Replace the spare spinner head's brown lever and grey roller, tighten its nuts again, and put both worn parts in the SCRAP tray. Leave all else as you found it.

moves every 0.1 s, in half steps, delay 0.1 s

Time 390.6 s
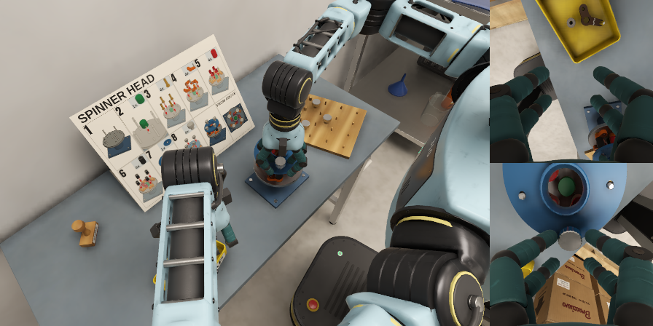C555 R513641347501600492599500511029t518478631i519522632m481523631r481478631e562587410 L476639307500600500450500587046t519531631i519469631m481468631r481531631e491581231

R516502499500408500500
hold
hold
hold
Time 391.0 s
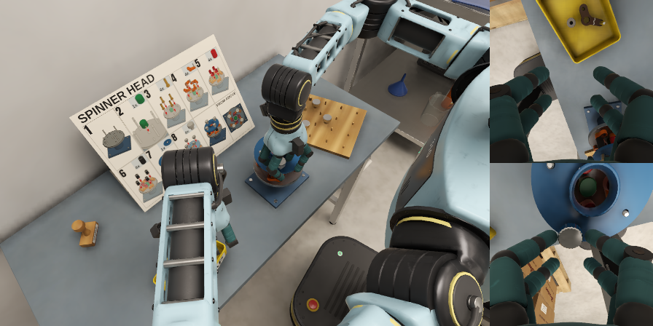C555 R515642347504600493587500549029t518478631i519522632m481523631r481478631e561588409 L476639307500600500450500587046t519531631i519469631m481468631r481531631e491581231

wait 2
R502498500t500505500i500494500m500494500r500506500
R502498500498502502500
Ri500494500
R500498500498512500500t500507498i500487496m500488496r500512496
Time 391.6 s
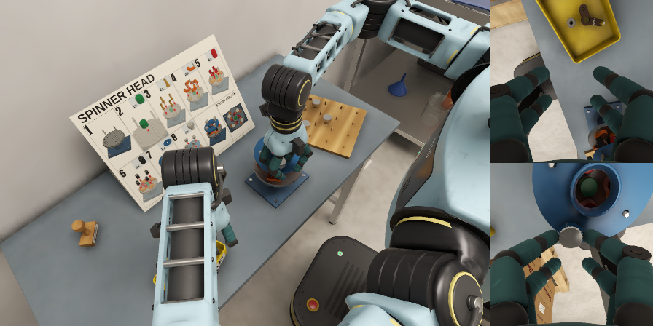C555 R515642346504600493587500549022t518481631i519519632m481518631r481482631e561588409 L476639307500600500450500587046t519531631i519469631m481468631r481531631e491581231

R496498499500552500500t500524487i500462477m500465478r500535478
R487498496500600500500t500537475i500449454m500452456r500548456
R481498497500638500500t500537474i500450452m500460461r500540461e500486498
R478498502500656500500t500536477i500450455m500463466r500536466e502482500
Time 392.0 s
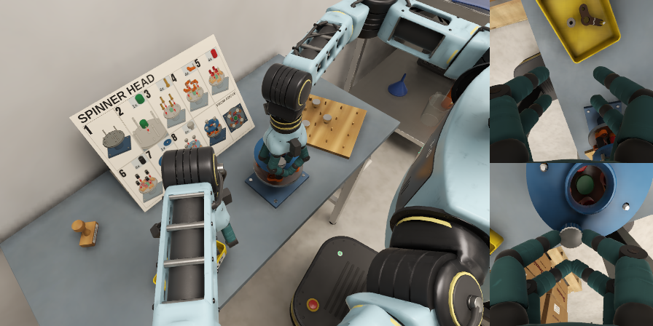C555 R513642346502600492598500521017t518484630i519517631m481505626r481496626e561587409 L476639307500600500450500587046t519531631i519469631m481468631r481531631e491581231

R479498508500664502500i500450454r500536466e502476498
R480498512500666502500e501476496
R483498517500666502500m500464466e501476496
R487498520500666500500e501478496
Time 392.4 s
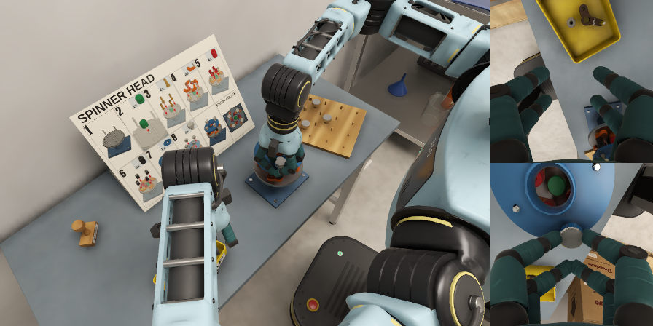C555 R510642347495600494579500439017t518484629i519517631m481504626r481496626e562584409 L476639307500600500450500587046t519531631i519469631m481468631r481531631e491581231

R492498524500666500500t501534478i500450455m500464467r500536467e501478496
R496498525500668500500e501478494
R502498526500668502500e501478494
R508498525502668500500e501478494
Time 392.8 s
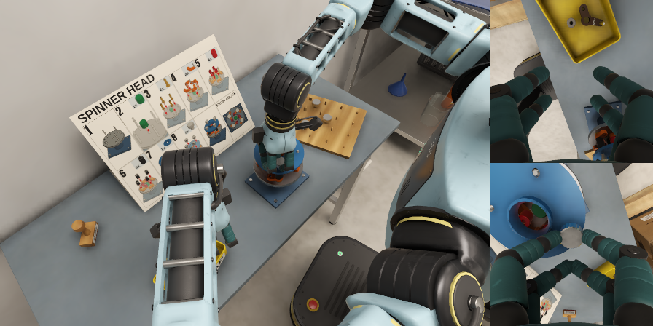C555 R508642350492600500502500400017t519484629i519517631m481505626r481496626e562580408 L476639307500600500450500587046t519531631i519469631m481468631r481531631e491581231

R514498524502666500500t500534479i500451457m500465468r500535468e501476492
R518498521502666500500
R521498517502666500500
R524498512500666500500e501482494
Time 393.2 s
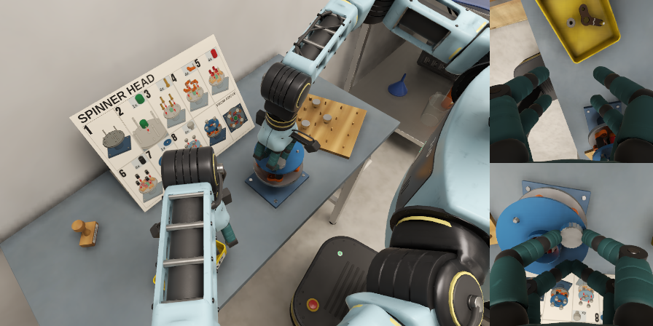C555 R509642354495600507424500435017t519484629i519517631m481505626r481495626e562577408 L476639307500600500450500587046t519531631i519469631m481468631r481531631e491581231

R528498507500666500500e501482494
R529498501500666500500e503478493
R528498495500668500500e501482492
R525498490500668500500e501482492
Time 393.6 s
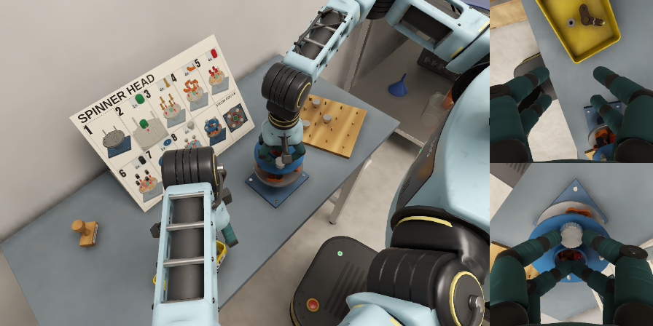C555 R513642355502600508402500519017t519484629i519517631m481505626r481495626e563574407 L476639307500600500450500587046t519531631i519469631m481468631r481531631e491581231

R522498486500668498500e501482492
R517498483500666498500e503480491
R513498480498666500500e503480491
R508498478500658500500e505478491
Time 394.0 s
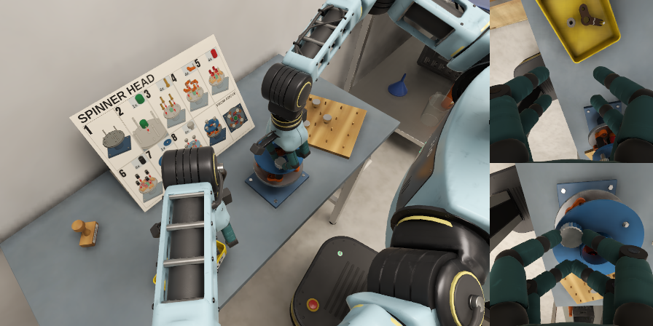C555 R516642353508600504453500588017t519484629i519517631m481505626r481495626e563571405 L476639307500600500450500587046t519531631i519469631m481468631r481531631e491581231

R505498483498618500500
R503498491498570500500
hold
hold
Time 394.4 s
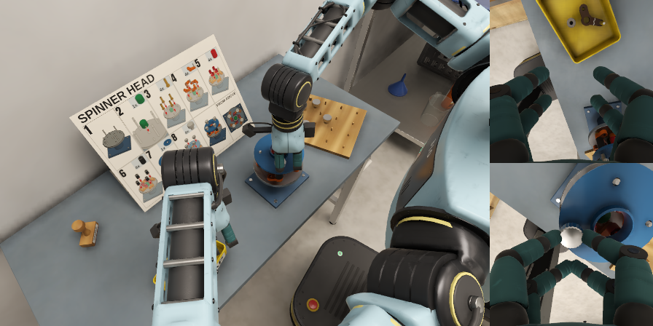C555 R517642350508600499512500599017t519484629i519517631m481505626r481495626e564569405 L476639307500600500450500587046t519531631i519469631m481468631r481531631e491581231

hold
hold
R502498502500498500500t499527486i501458470m500471478r500529478
R502498502500490500500t500510496i500483493m500489494r500511494
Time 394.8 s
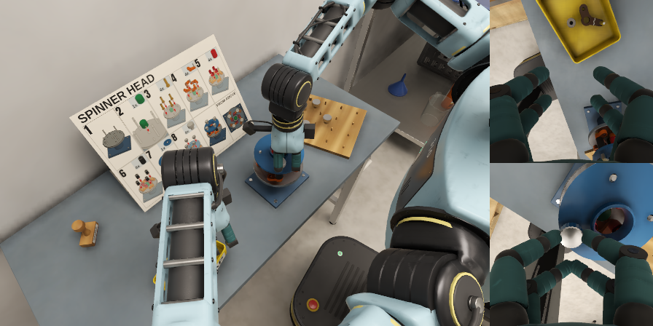C555 R517642350508600499514500599017t519484629i519517631m481505626r481495626e564569405 L476639307500600500450500587046t519531631i519469631m481468631r481531631e491581231

R497496509500448500500t500499500i500501500m500501500r500499500
R492494514500400500500t501497500i500503500m500503500r500497500
R488494514500362500500t500497500i500504500m500503500r500497500e490522500
R486494513500342500500m500502500r500498500e490522500
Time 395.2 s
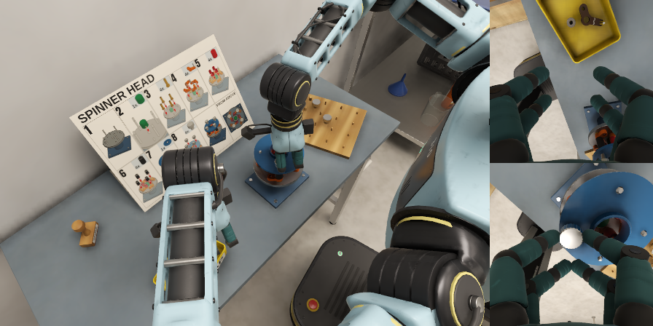C555 R516641351508600502474500597023t519480630i519520631m481508627r481492627e563571405 L476639307500600500450500587046t519531631i519469631m481468631r481531631e491581231

R488496510500336500500e492518499
R489498508500334500500i500502499m500509502r500491502e494518503
R491500506500334500500t500499501i500501500m500511503r500489503e497518507
R490500504500334500500i500501500m500511504r500489504e499518508
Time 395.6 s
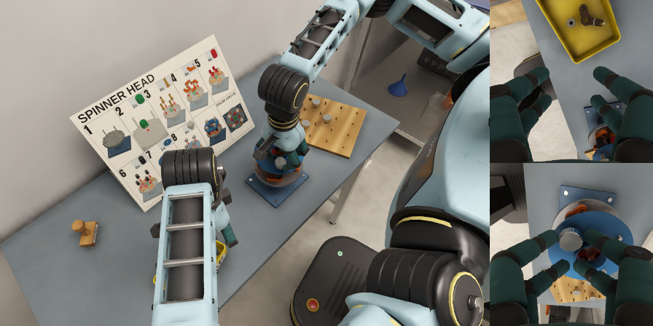C555 R513641353504600508409500542027t519479630i519522631m481514628r481486628e562574405 L476639307500600500450500587046t519531631i519469631m481468631r481531631e491581231

R490500502500334500500t500499501m500508503r500492503e499518508
R490498500500334500500r500495502e502520512
R489498496500332500500m500503501e502520512
R491498493500332500500e504518513
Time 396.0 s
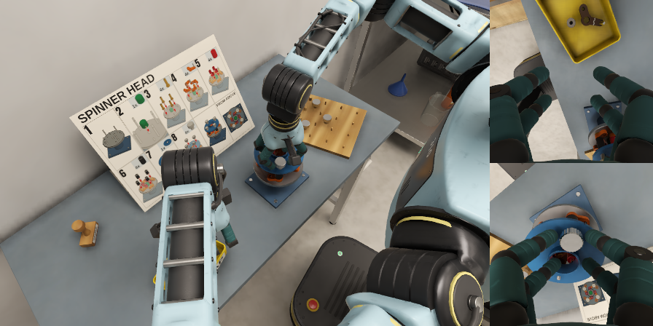C555 R511641353497600508410501456028t519478631i519522631m481521631r481479631e562576407 L476639307500600500450500587046t519531631i519469631m481468631r481531631e491581231

R492500491500332500500r500499500
R496500489500334502500m500501500r500499500
R500500488500334502500
R502498487500334502500e504524513
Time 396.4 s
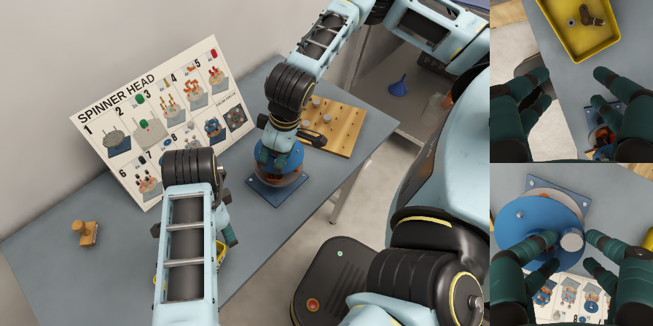C555 R510641351492600502478500402028t519478631i519522631m481522631r481478631e563580409 L476639307500600500450500587046t519531631i519469631m481468631r481531631e491581231

R506500487500332500500e501520508
R508498486500332500500e501522508
R510500488500332500500e499522504
R512500490500334500500e499524504
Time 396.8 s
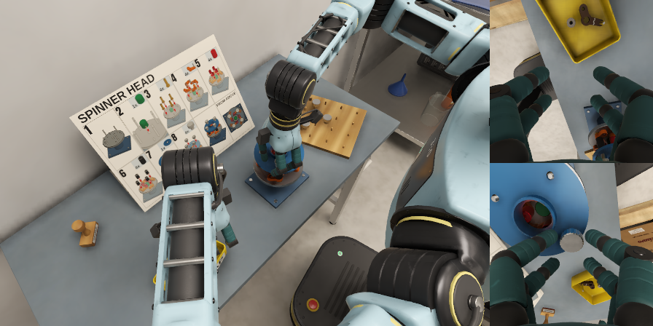C555 R510641349494600495563500422028t519478631i519522631m481522631r481478631e563583410 L476639307500600500450500587046t519531631i519469631m481468631r481531631e491581231

R514500489500334502500e493522497
R516504487500334502500e491522493
R520504488500332502500e490518492
R523504492500340500500e490518492
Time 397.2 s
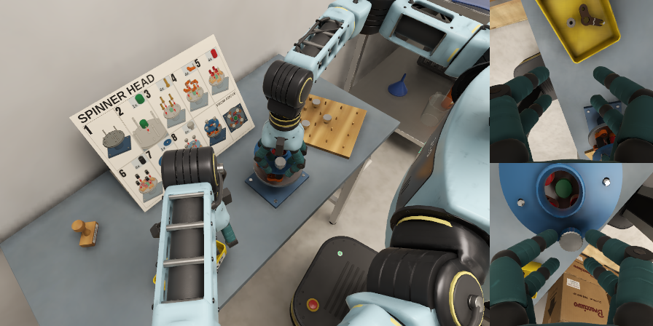C555 R512642347500600492600500500028t519478631i519522631m481522631r481478631e562587410 L476639307500600500450500587046t519531631i519469631m481468631r481531631e491581231

R520502497500382500500e495514497
R512500500e498508498
hold
hold
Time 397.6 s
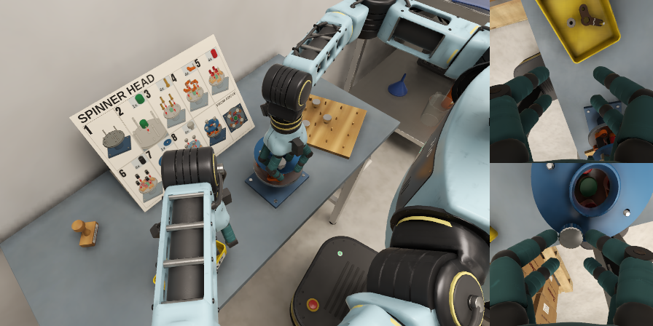C555 R515642347504600493587500549028t519478631i519522631m481522631r481478631e561588410 L476639307500600500450500587046t519531631i519469631m481468631r481531631e491581231

R502498502500498500500
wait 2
R504498499t500505500i500495500m500495500r500505500
R504498499500502500500
Ri500495500m500495500r500505500
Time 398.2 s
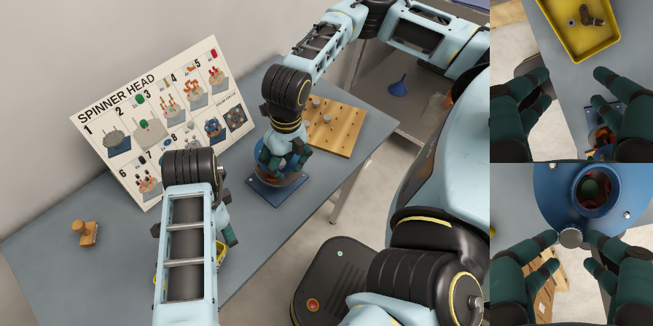C555 R515642347504600493587500550025t519480631i519521631m481521631r481479631e561588410 L476639307500600500450500587046t519531631i519469631m481468631r481531631e491581231

R502500500500512500500t500501500i500498500m500498500r500502500
R495500497500552500500t500518492i500474488m500475488r500525488
R489500496500600500500t500533480i500454466m500456467r500544467e500490498
R483500497500638500500t500541469i500447446m500451449r500549449e500486498
